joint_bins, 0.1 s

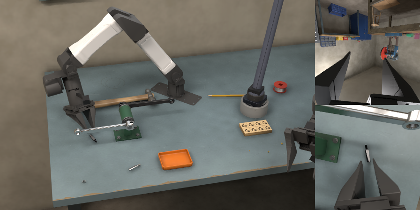R joints -33 35 89 61 63 79, 446 -411 32, 19 42 -89, 92 -38 2, 24. L joints 5 -47 164 -8 95 -10, 350 297 112, 95 0 -31, 6 98 19, 75. Camera 1498 555 1128, -68 -45 -58, -55 84 0

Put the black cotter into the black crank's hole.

127 129 127 129 127 127 82 128 128 128 128 128 128 255
